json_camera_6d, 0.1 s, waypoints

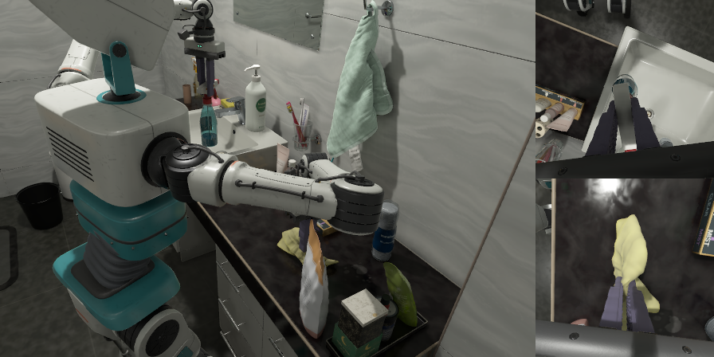R 106 188 1060, -4 85 52, 85 -24 46, 6. L -206 -294 1275, -4 86 52, -88 -27 39, 21. Base. Camera 778, 3 -85 -52
{"right": {"position": [0.106, 0.188, 1.060], "rotation": [-0.523, -0.462, 0.716, 0.851, -0.244, 0.464], "gripper": 0.006}, "left": {"position": [-0.206, -0.294, 1.275], "rotation": [-0.479, 0.440, -0.760, -0.877, -0.275, 0.394], "gripper": 0.021}, "base": [0.000, 0.000, 0.000]}

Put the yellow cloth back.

{"right": {"position": [0.109, 0.227, 1.082], "rotation": [-0.526, -0.457, 0.717, 0.850, -0.249, 0.464], "gripper": 0.005}, "left": {"position": [-0.207, -0.293, 1.276], "rotation": [-0.472, 0.453, -0.757, -0.881, -0.273, 0.386], "gripper": 0.017}, "base": [0.000, 0.000, 0.000]}
